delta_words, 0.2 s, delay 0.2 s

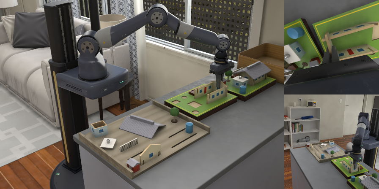R 368 742 1580, 0 100 1, -77 0 -63, 5. Base. Camera 822, -2 44 90, 100 3 0

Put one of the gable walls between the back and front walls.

R right 0 tipaway 0 open 17 B500500500
